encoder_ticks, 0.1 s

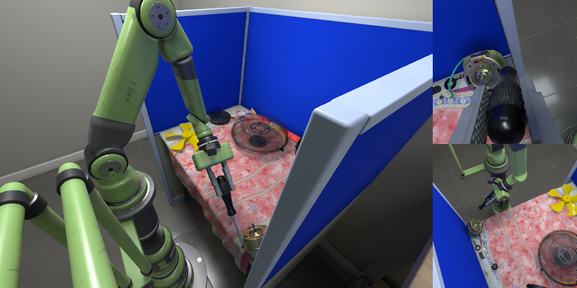R joints -2 29 140 -89 62 -30, 241 -172 198, -9 -77 -64, -99 13 -1, 31. Camera 47 -410 646, 42 63 -65, 83 -56 0
2027,2373,3640,1033,2755,1704,31

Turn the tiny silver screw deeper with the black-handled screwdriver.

2030,2375,3640,1029,2753,1707,0
